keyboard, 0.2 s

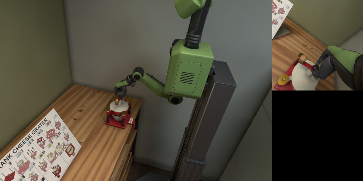R -44 778 1080, -1 100 2, -95 -2 30, 11, tips 16 28 124, 16 63 126, 7 45 63, -10 43 56. Base. Camera 1849, 5 56 83, 100 -9 0

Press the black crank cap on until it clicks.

> z7 thumb 0 -5 0 index 0 6 0 middle 0 0 1 ring 0 -1 1
